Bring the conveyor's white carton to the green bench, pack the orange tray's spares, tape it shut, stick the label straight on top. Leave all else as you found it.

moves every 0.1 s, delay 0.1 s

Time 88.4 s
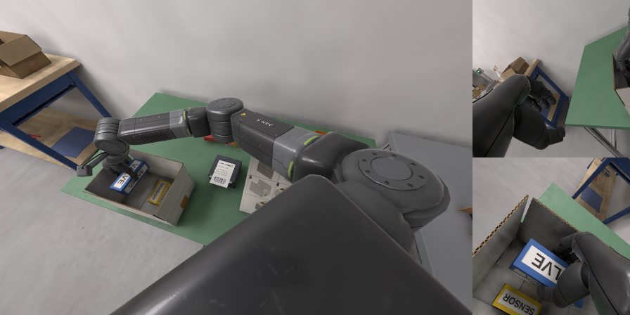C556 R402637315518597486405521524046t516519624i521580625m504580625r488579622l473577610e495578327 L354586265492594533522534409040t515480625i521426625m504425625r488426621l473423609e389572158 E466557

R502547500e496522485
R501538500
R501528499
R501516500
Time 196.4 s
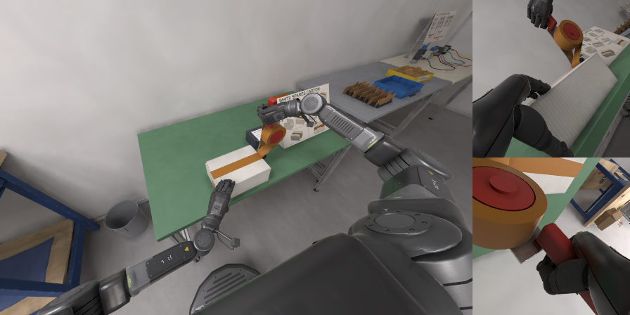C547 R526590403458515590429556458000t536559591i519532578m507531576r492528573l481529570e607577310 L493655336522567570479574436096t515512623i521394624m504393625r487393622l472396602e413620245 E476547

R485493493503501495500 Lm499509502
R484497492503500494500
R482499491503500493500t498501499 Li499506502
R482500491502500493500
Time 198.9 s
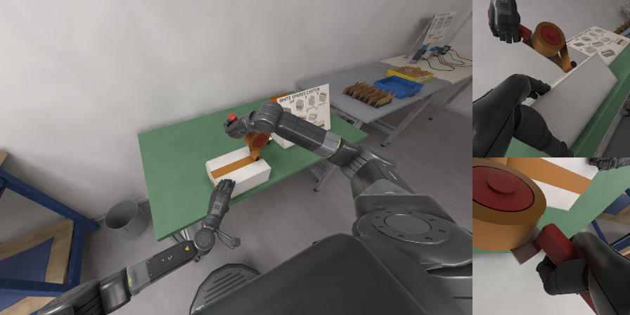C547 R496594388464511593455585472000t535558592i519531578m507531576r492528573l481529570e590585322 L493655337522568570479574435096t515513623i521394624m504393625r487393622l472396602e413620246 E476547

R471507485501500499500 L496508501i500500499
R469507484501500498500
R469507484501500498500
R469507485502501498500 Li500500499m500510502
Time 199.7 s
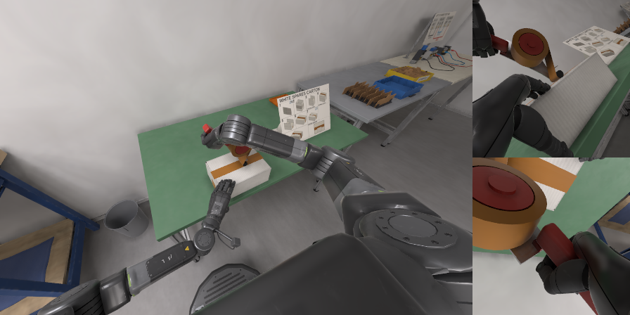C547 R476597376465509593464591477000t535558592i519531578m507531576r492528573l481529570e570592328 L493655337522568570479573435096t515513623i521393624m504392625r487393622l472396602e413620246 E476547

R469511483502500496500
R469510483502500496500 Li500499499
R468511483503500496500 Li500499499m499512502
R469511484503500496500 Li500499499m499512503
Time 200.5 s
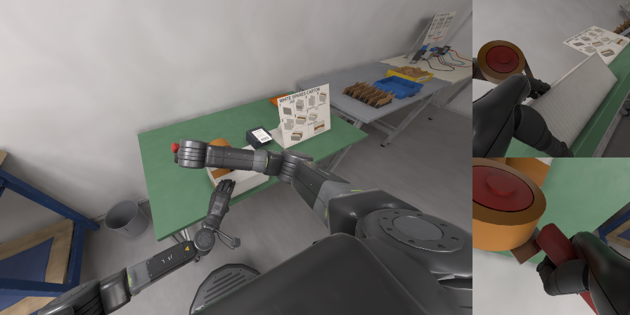C547 R451604363466507594482597487000t535557592i519531578m507531576r492528573l481529570e539595328 L493655337522568570479574435096t515512623i521392623m504392625r487393622l472396602e413620246 E476547

R471511484503500496500 Li500498499m499514502
R471511485503500497500
R473510486503500497500
R476509488502500497500 Lm500515502
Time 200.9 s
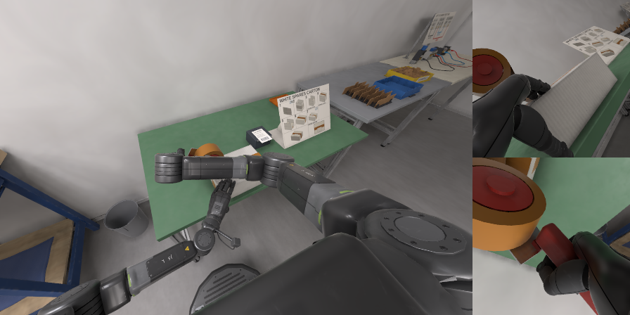C547 R441608358467505594490599491000t535557592i519531578m507531576r492528573l481529570e529595326 L493655337522568570479574435096t515512623i521392623m504392625r487393622l472396602e414620246 E476547

R478509489502500497500
R479509489502500498500
R479508489502500498500
R479508489502500497500e478496491 Lm499515501
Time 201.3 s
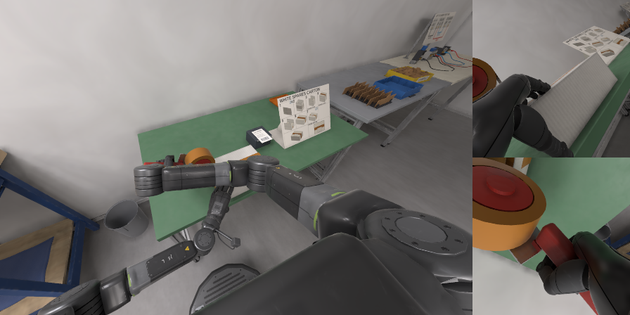C547 R432611353468504595497600495000t535557592i519531578m507531576r492528573l481529570e518595322 L493655337522568570479574435096t515513623i521392623m504392625r487393622l472396602e414620246 E476547

R479507489502500497500e477489494
R480507489503500496500e476485494
R481507490503500495500e476485492 Lm499516502
R482507491504500493500e475490487 Li500498498
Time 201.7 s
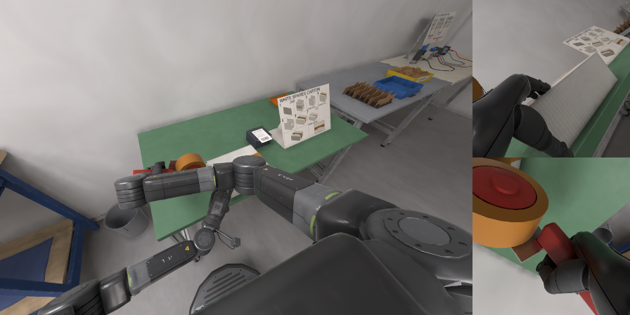C547 R423615348468501595504600500000t535558592i519532578m507531576r492528573l481529570e506590317 L493655337522568570479573435096t515513623i521392623m504393625r487393622l472396602e414620246 E476547

R484511492503500493500t500501499e478496485
R489517494503500493500e484501485
R495520497502500494500
R501519501502500494500 Lm499516502
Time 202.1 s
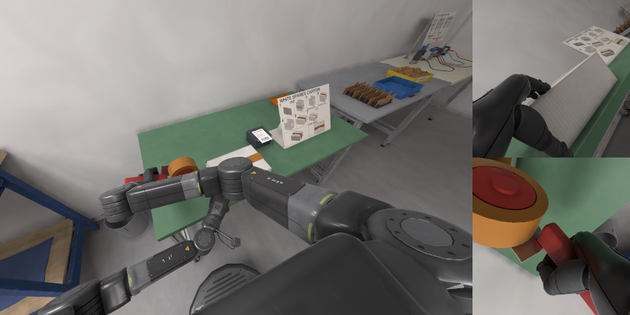C547 R417619345469500595511599504000t536558592i519532578m507531576r492528573l481529570e500589313 L493655337522568570479573435096t515513623i521392623m504393625r487393622l472396602e414620246 E476547

R506515503501499495500t499501499e502509495
R511509506501499496500t498501499 Lm499517502
R513504507501500497500 Li499497498
R512501507501500497500 Li499497498m498517503
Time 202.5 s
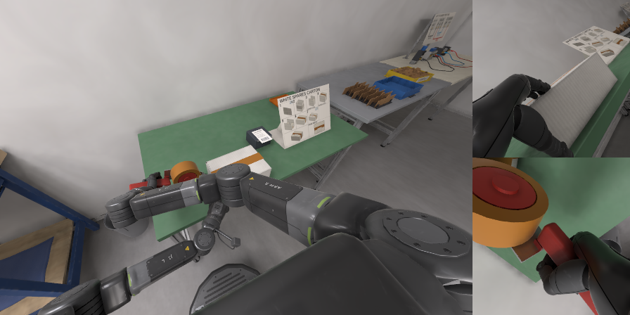C547 R419626346468499595516599506000t535558592i519532578m507531576r492528573l481529570e501593311 L493656337522568570479573435096t515513623i521392623m504393625r487393622l472396602e414620246 E476547

R508500504
hold
R502499501
Rt500501499
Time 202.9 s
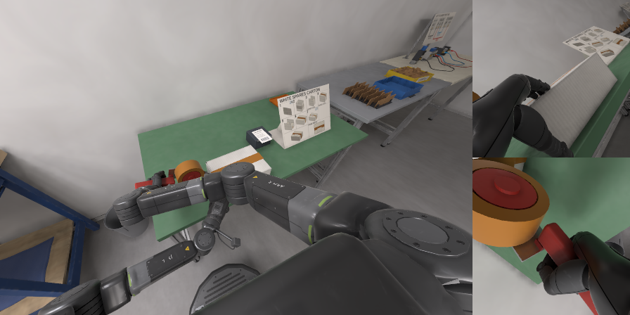C547 R422627347468499595516598507000t535558592i519532578m507531576r492528573l481529570e503593313 L493656337522568570479573435096t515513623i521392623m504393625r487393622l472396602e414620246 E476547

Rr500501496 Li500498498m499518502
hold
R503498501 Li501498498
R504498502l500500494
R506498503t498502499 Lm499518502
R508499503 Lm499519502
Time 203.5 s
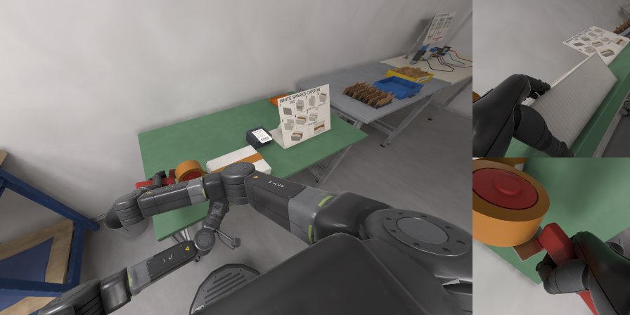C547 R422627347468499595516598507000t536558592i519532578m507531576r492528573l480529569e504593313 L494656337522568570479573435096t515513623i521392623m504393625r487393622l472396602e414620246 E476547

R508503503
R506508503t499502499
R504511503r500501496
R502511503
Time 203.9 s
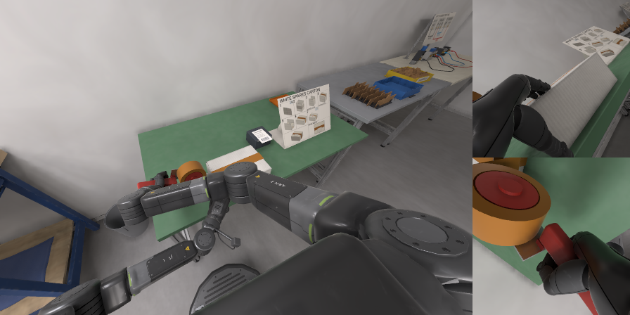C547 R424628348469499595516599506000t535558592i519532578m507531576r492528572l480528568e505594314 L494656337522568570479573435096t515513623i521392623m504393625r487393622l472396602e414620246 E476547

R502511502501499496500
R502511502r500501496l500500495 Lm499519502
R503511502
R503511503
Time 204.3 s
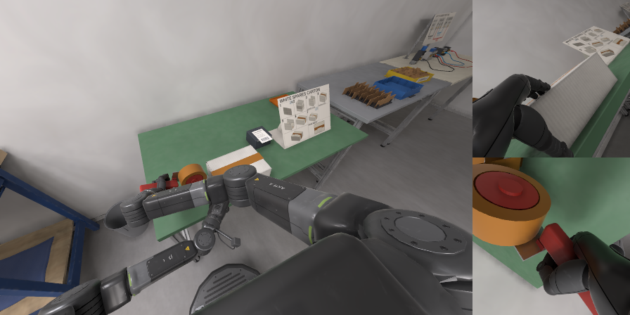C547 R424633348469499595516599506000t535558592i519532578m507531576r492528572l480528568e505596312 L494655337522568570479573435096t515513623i521392623m504393625r487393622l472396602e414620246 E476547

R503510502
R503508502
R503505502 Lm499520502
hold
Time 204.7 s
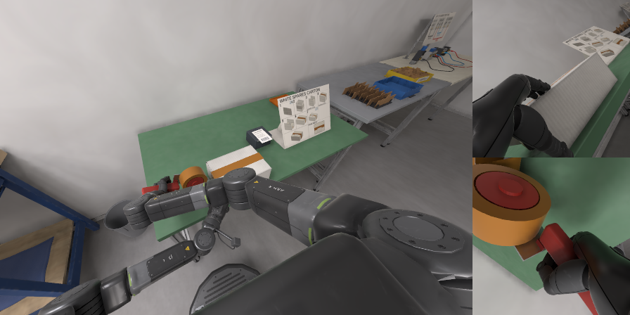C547 R424637348469499595516599506000t535558592i519532578m507531576r492528572l480528568e505597311 L494655337522568570479573435096t515513623i521392623m504393625r487393622l472396602e414620246 E476547

Li500497498
Li500497498
hold
R504496503500499498500
R507489505498499502500
R511480507496499507500
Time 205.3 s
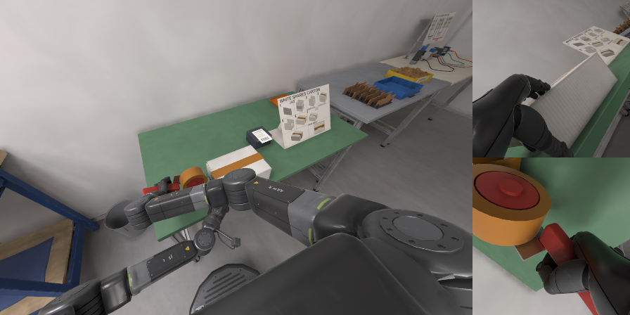C547 R424637348469499595516599506000t535558592i519532578m507531576r492528572l480528568e505597311 L494655337522568570479573436096t515513623i521392623m504393625r487393622l472396602e414620246 E476547

R515473509494499511500
R518468510492499514500
R520466511491499515500
R521467512491499516500
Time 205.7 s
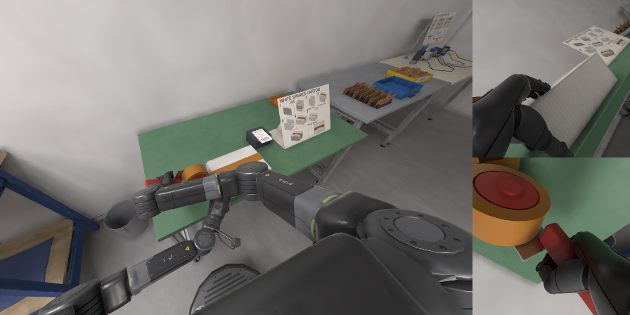C547 R429627351468503595497600496000t535558592i519532578m507531576r492528572l480528568e518596321 L493655337522568570479574436096t515513623i521392623m504393625r487393622l472396602e414620246 E476547

R522469513491499516500
R524472513491500516500
R526473514491500516500
R526477514491500515500
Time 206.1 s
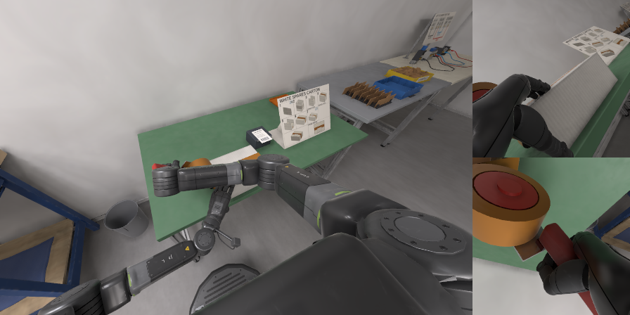C547 R437617355466507594476596484000t535558592i519532578m507531576r492528572l480528568e530596325 L493655337522568570479574436096t515513623i521392623m504393625r487393622l472396602e414620246 E476547

R523480513493500513500
R517486509495500510500 Lm500520502
R509493505
R503497502499500500500
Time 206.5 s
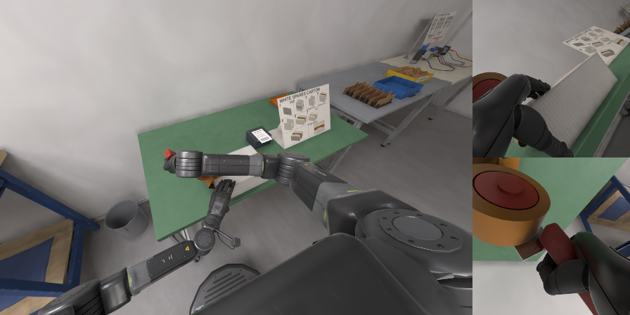C547 R446609359465510593457587474000t535558592i519532578m507531576r492528572l480528568e545596328 L493655337522568570479574436096t515513623i521392623m504394625r487393622l472396602e413620246 E476547

hold
R500499501
hold
hold
R500502501
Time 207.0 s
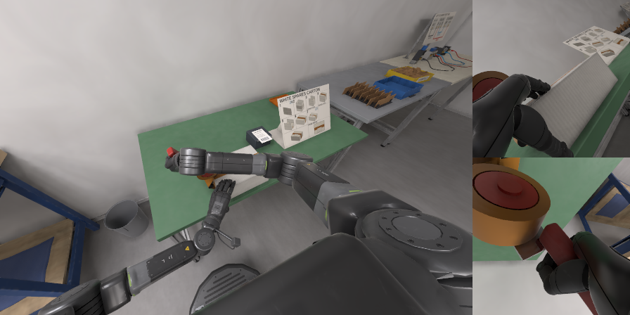C547 R446609360465510593457586474000t535558592i519532578m507531576r492528572l480528568e545596328 L493655337522568570479574436096t515513623i521392623m504393625r487393622l472396602e414620246 E476547

R501505501 Lm499520502
R502509501
R504511502
R507511504
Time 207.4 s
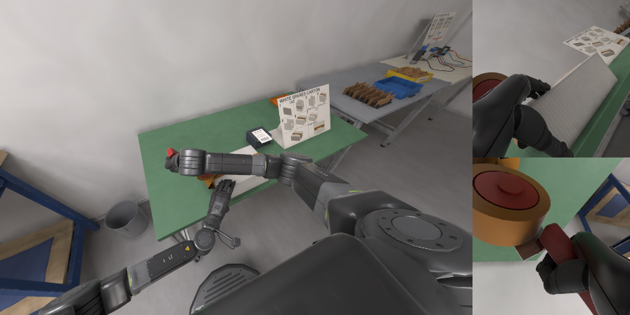C547 R446610360465511593457586474000t535558592i519532578m507531576r492528572l480528568e545596328 L493655337522568570479574435096t515513623i521392623m504393625r487393622l472396602e414620246 E476547

R510509507
R511508507
R512509507
R511509507
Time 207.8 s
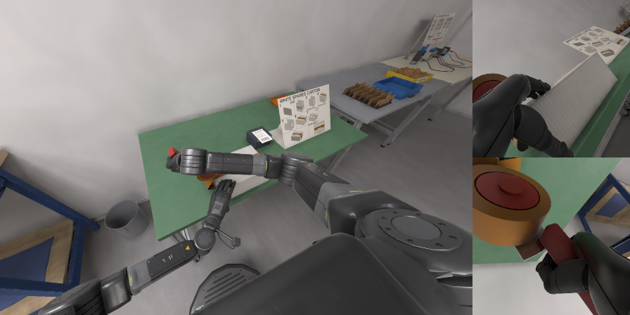C547 R447611360466512593456586473000t535558592i519532578m507531575r492528572l479528568e546597328 L494656337522568570479573435096t515513623i521392623m504393625r487393622l472396602e414620247 E476547

hold
hold
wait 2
R506508504 Lm498521502
R503506502
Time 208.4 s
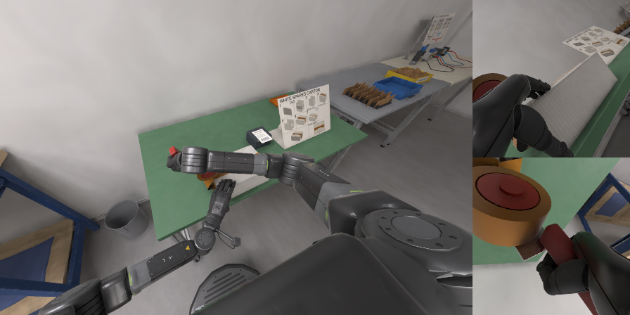C547 R447610361466513593455585472000t535558592i519532578m507531575r492528572l479528568e547597328 L494655337522568570479573435096t515513623i521392623m504393625r487393622l472396602e414620247 E476547

R499502500504497497500
R495498497504497496500 Li501496498m499521502
R491496495504498496500
R487494493
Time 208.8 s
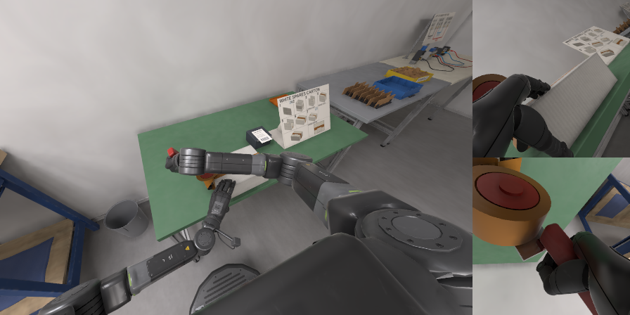C547 R446610360466512593457586473000t535558592i519532578m507531575r492529572l479528568e544596328 L493655337522568570479573436096t515513623i521392623m503394625r487393622l472396602e414620246 E476547

R485495491503499497500 Lm500520502
R484497491503499496500 Li499500500
R484498492502499496500 Li500502500
R485498492501499496500
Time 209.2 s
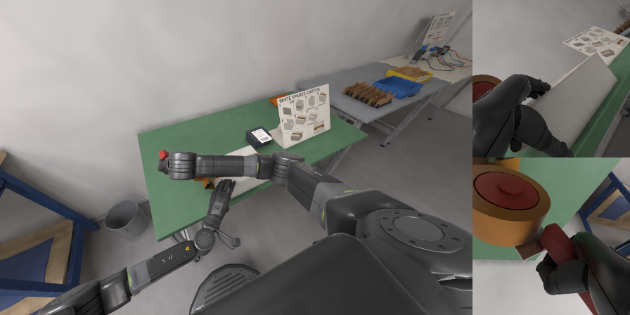C547 R440609357465509593460589477000t535558592i519532578m507531575r492529572l479528568e538596327 L493655337522568570479574436096t515513623i521392623m503394625r487393622l472396602e414620246 E476547

R488498493501500497500
R491499494501500497500 Li500501500
R494499497 Li499501500m500519502
hold
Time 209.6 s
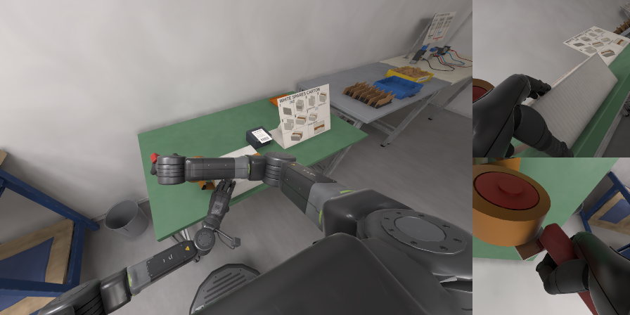C547 R435609354465508593463590478000t535558592i519532578m507531575r492529572l479528568e531595326 L493655337522568570479574436096t515513623i521394624m504395625r487393622l472396602e414620246 E476547

R500499500
R501499500499500499500 Lm500518502
hold
R500499500
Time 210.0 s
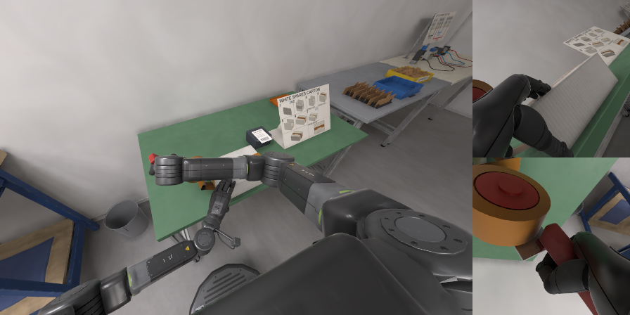C547 R435609354465509593464590478000t536557592i519532578m507531575r492529572l479528568e531595326 L493655337522568570479574436096t515513623i521394624m504395625r487393622l472396602e414620246 E476547

R497501498501500496500
R493503496503501492500 Lm500517502
R487506493506501488500
R482509491508502484500
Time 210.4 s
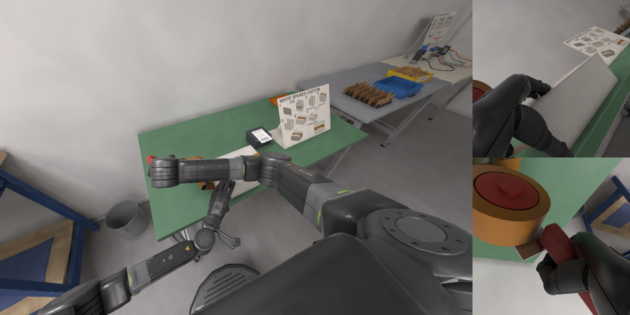C547 R433610353466508594468593480000t535558592i519532578m507531575r492529572l479528568e528594326 L493655337522568570479574436096t515513623i521394624m504395625r487393622l472396602e414620246 E476547

R480513489509502481500
R481515489509502480500 Lm500516502
R483517490509502480500e462489486
R485518491509502481500e464490484 Lm499516502
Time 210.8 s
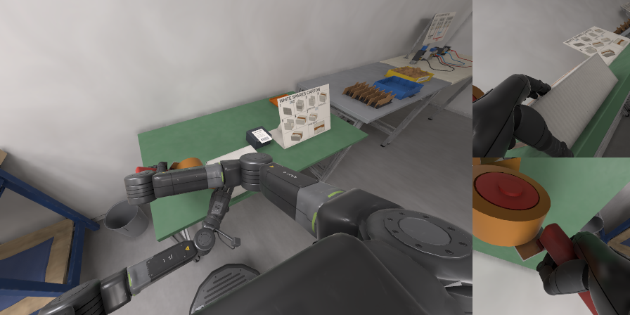C547 R425616348470503595494600495000t535558592i519532578m507531576r492529572l479528568e511591320 L493655337522568570479574436096t515513623i521394624m504394625r487393622l472396602e414620246 E476547

R489519494509502481500
R495518497508501482500
R502514501506500486500 Li499500499m499516502
R508508504 Li499499499
